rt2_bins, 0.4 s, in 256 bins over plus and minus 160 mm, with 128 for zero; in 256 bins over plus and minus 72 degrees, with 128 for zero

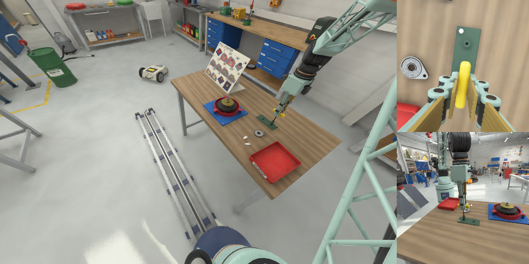R 835 170 124, -2 1 -100, 91 -42 -2, 15. Base. Camera 43 252 697, 52 34 -78, 55 -83 0

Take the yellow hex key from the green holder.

0 128 128 138 128 128 128 255 128 128 128
